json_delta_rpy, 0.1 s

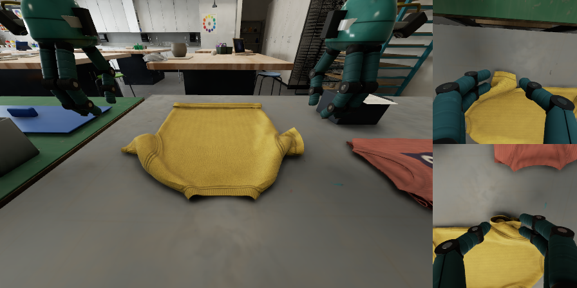R 464 -206 103, 0 0 -100, -100 1 0, 45, tips 0 -31 145, 12 30 147, -12 30 147. L 468 226 106, 0 0 -100, 100 -1 0, 44, tips 0 31 146, 12 -30 147, -12 -30 146. Base. Head 0 35. Camera 193 0 198, 82 0 -57, 0 -100 0

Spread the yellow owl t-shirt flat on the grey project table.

{"right": {"position": {"x": -1.1, "y": 0.9, "z": -0.6}, "grip": 0.34, "thumb": {"thumb_x": 0.0, "thumb_y": 2.7, "thumb_z": -0.2}, "index": {"index_x": 0.0, "index_y": -2.0, "index_z": 0.1}, "middle": {"middle_x": 0.0, "middle_y": -2.6, "middle_z": 0.0}}, "left": {"position": {"x": -0.6, "y": -1.0, "z": -1.0}, "grip": 0.34, "thumb": {"thumb_x": 0.0, "thumb_y": -2.3, "thumb_z": 0.1}, "index": {"index_x": 0.0, "index_y": 2.2, "index_z": -0.3}, "middle": {"middle_x": 0.0, "middle_y": 1.9, "middle_z": 0.0}}}
